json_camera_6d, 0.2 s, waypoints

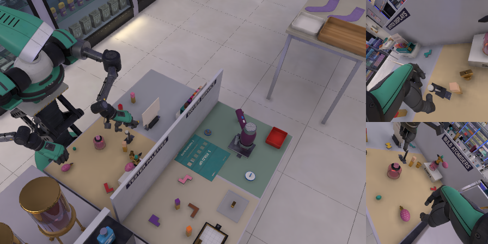R -561 171 1468, -4 62 78, 100 6 0, 11, tips 15 28 125, 15 66 125, 6 43 74, -10 41 66, -21 39 59. L -289 42 1636, -3 63 78, -95 21 -21, 28, tips 16 -17 107, 16 -76 108, 6 -44 75, -10 -40 66, -21 -39 60. Base. Camera 1397, 3 -63 -78
{"right": {"position": [-0.561, 0.171, 1.468], "rotation": [0.046, -0.781, 0.623, 0.998, 0.061, 0.001], "gripper": 0.011, "thumb": [0.015, 0.028, 0.125], "index": [0.015, 0.066, 0.125], "middle": [0.006, 0.043, 0.074], "ring": [-0.010, 0.041, 0.066], "little": [-0.021, 0.039, 0.059]}, "left": {"position": [-0.289, 0.042, 1.636], "rotation": [0.299, 0.748, -0.593, -0.954, 0.214, -0.212], "gripper": 0.028, "thumb": [0.016, -0.017, 0.107], "index": [0.016, -0.076, 0.108], "middle": [0.006, -0.044, 0.075], "ring": [-0.010, -0.040, 0.066], "little": [-0.021, -0.039, 0.060]}, "base": [0.000, 0.000, 0.000]}

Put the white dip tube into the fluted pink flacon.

{"right": {"position": [-0.562, 0.170, 1.468], "rotation": [0.046, -0.780, 0.623, 0.998, 0.060, 0.001], "gripper": 0.011, "thumb": [0.015, 0.028, 0.124], "index": [0.015, 0.064, 0.125], "middle": [0.006, 0.043, 0.074], "ring": [-0.010, 0.040, 0.066], "little": [-0.021, 0.039, 0.059]}, "left": {"position": [-0.292, 0.041, 1.637], "rotation": [0.299, 0.748, -0.593, -0.954, 0.213, -0.212], "gripper": 0.019, "thumb": [0.017, -0.023, 0.107], "index": [0.017, -0.071, 0.108], "middle": [0.006, -0.044, 0.075], "ring": [-0.010, -0.040, 0.066], "little": [-0.021, -0.039, 0.059]}, "base": [0.000, 0.000, 0.000]}
